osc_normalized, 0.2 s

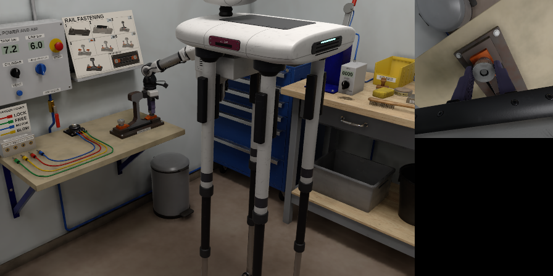R 805 -121 82, 0 -1 -100, -96 30 0, 34. Base. Camera -923 1227 880, 64 -66 -41, -72 -70 0

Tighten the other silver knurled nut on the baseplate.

[-0.003, 0.000, -0.001, -0.012, -0.005, -0.584, 0.10, 0.000, 0.000, 0.000]
